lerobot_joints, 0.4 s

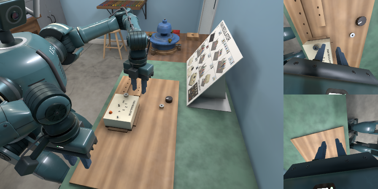R joints 135 61 -119 124 -67 88 -31, 351 -247 142, 0 0 -100, -100 2 0, 30. L joints 105 34 -94 104 104 -91 -41, 430 108 113, 0 -1 -100, 93 -36 0, 35. Torso joints 244. Base. Camera 560 -424 548, -17 74 -65, 98 20 -3
{"right_j1.pos": 135.0, "right_j2.pos": 61.0, "right_j3.pos": -118.6, "right_j4.pos": 124.3, "right_j5.pos": -66.5, "right_j6.pos": 88.3, "right_j7.pos": -31.3, "right_grip.pos": 28, "left_j1.pos": 105.0, "left_j2.pos": 34.0, "left_j3.pos": -93.6, "left_j4.pos": 104.2, "left_j5.pos": 103.7, "left_j6.pos": -90.9, "left_j7.pos": -41.0, "left_grip.pos": 32, "t1.pos": 244.2, "forward.pos": 0.0, "left.pos": 0.0, "turn_left.pos": 0.0}

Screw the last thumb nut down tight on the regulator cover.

{"right_j1.pos": 135.0, "right_j2.pos": 61.1, "right_j3.pos": -118.6, "right_j4.pos": 124.3, "right_j5.pos": -66.5, "right_j6.pos": 88.3, "right_j7.pos": -31.3, "right_grip.pos": 28, "left_j1.pos": 104.6, "left_j2.pos": 31.9, "left_j3.pos": -96.7, "left_j4.pos": 97.4, "left_j5.pos": 102.6, "left_j6.pos": -88.7, "left_j7.pos": -6.9, "left_grip.pos": 32, "t1.pos": 243.8, "forward.pos": -0.2, "left.pos": 0.0, "turn_left.pos": 0.0}
